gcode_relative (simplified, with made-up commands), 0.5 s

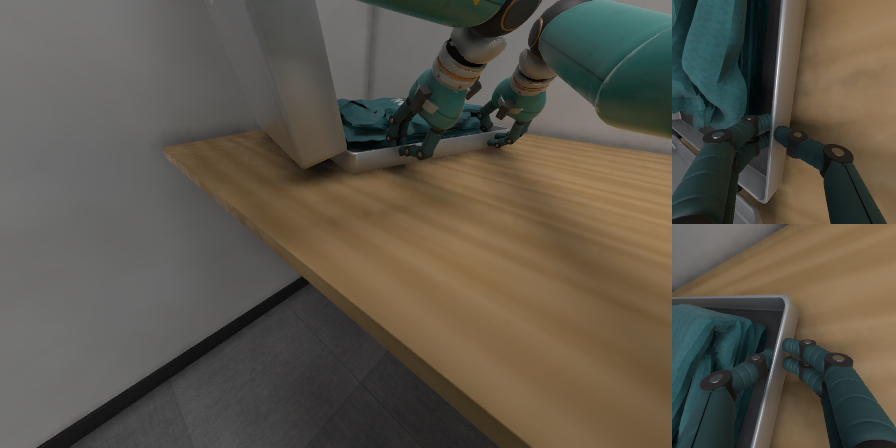R 800 -267 31, 64 -12 -76, -58 -72 -38, 3, tips 0 -15 144, 12 6 146, -12 5 146. L 651 -52 32, 47 25 -84, -67 -52 -53, 0, tips 0 -2 139, 12 -17 147, -12 -17 148. Base. Head 8 34. Camera 188 12 171, 82 12 -56, 14 -99 0

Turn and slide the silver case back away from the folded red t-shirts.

T1 G91 G1 X0.0 Y0.0 Z0.0 A0.0 B0.0 C0.0 S0.0
T2 G91 G1 X0.0 Y0.0 Z0.0 A0.0 B0.0 C0.0 S0.2
M100 (base) 1.0 -2.7 0.3
